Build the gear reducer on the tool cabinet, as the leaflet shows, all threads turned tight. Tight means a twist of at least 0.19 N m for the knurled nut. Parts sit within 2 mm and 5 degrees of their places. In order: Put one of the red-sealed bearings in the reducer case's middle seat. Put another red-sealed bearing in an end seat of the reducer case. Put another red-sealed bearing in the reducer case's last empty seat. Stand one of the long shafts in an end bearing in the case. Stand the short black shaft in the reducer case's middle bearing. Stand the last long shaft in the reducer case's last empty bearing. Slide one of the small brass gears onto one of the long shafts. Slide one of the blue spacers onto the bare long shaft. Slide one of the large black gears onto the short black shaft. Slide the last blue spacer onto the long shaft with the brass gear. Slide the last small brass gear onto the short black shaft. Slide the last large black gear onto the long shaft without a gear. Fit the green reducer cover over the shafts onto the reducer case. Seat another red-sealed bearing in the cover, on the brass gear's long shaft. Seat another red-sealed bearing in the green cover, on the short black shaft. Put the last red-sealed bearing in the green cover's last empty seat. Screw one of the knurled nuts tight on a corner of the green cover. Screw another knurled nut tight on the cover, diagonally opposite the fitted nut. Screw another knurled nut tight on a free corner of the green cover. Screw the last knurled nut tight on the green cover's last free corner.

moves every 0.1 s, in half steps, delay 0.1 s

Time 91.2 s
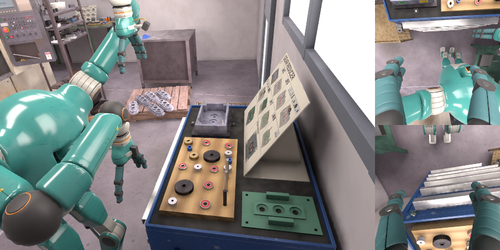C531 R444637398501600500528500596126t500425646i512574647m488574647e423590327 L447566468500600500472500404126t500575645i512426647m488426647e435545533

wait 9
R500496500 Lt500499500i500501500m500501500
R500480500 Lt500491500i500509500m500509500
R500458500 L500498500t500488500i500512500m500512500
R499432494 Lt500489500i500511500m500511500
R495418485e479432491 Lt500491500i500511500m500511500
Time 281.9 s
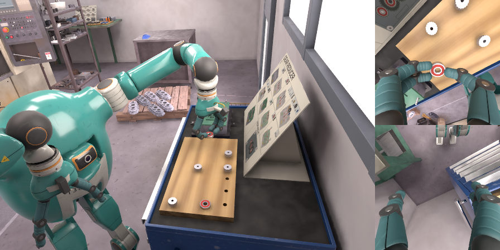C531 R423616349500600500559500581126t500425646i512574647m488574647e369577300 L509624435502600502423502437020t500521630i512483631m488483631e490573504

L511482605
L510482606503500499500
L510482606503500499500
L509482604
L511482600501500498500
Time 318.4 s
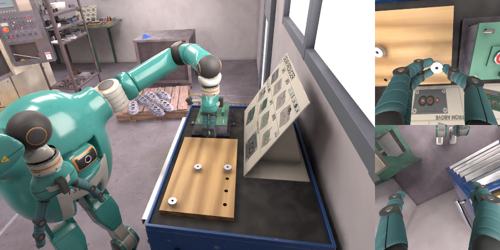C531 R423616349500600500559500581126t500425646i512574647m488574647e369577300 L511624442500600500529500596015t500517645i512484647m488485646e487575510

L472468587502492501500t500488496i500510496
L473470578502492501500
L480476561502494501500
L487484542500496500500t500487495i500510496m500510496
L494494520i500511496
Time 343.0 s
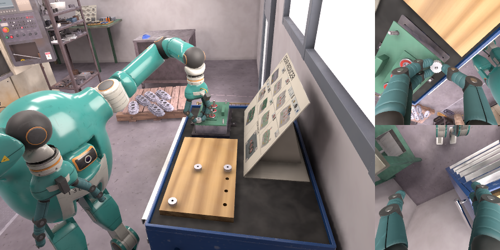C531 R423616349500600500559500581126t500425646i512574647m488574647e370577300 L500625464499600500407499463014t500516645i512484646m488485646e468573531

L502498501500610500500
L502498501500610500500
L502498501500606500500t500487495i500509497m500509497
L501498498498590499500t500495498i500503499m500503499
L501498498500564500500t500501500i500499500m500499500
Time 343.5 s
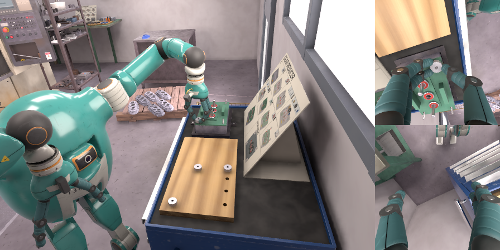C531 R423616349500600500559500581126t500425646i512574647m488574647e369577300 L500625464499600500419499559014t500516645i512484646m488485646e468573531

L500498500500514500500t500502500i500498500m500498500
L498500499500462500500t500503500i500497500m500497500
L498500499500422500500t500503500i500496500m500496500
L498500499500400500500
L499500497500392500500t500503500i500499500
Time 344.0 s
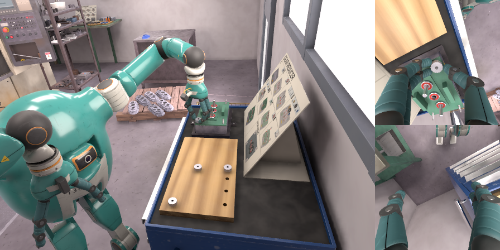C531 R423616349500600500559500581126t500425646i512574647m488574647e369577300 L500624464500600500417500556022t500520646i512481646m488481647e468573531

L499500497500390500500
L501500498500390500500e504504498
L500500500500390500500i500500501
L501500498500390500500
L501500498500390500500i500499500
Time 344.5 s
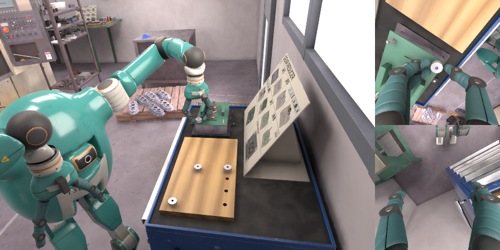C531 R423616349500600500559500581126t500425646i512574647m488574647e370577300 L500624463500600500409500459026t500523646i512479646m488479647e468573531

L501500498500390500500
L503500499500390500500
L503500499500390500500
L502500501500390500500
L502500501500390500500
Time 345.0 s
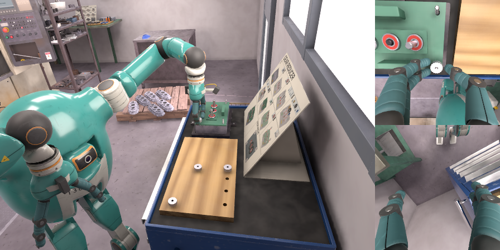C531 R423616349500600500559500581126t500425646i512574647m488574647e370577300 L501624463500600500488500401027t500523646i512478646m488479647e468573531

L502500501500390500500e502506501
L502500501500390500500
L502500501500390500500
L501500503500390500500
L500500500500390500500
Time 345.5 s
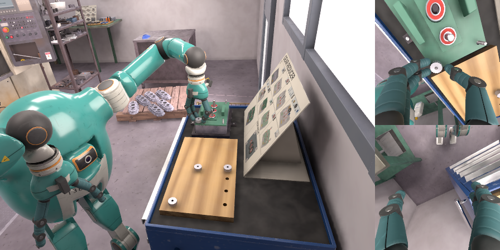C531 R423616349500600500559500581126t500425646i512574647m488574647e370577300 L501624463500600500578500438027t500523646i512478646m488479647e468573531

L499500502500390500500
L501500503500390500500
L501500503500390500500
L499500502500390500500
L499500502500390500500e502504501
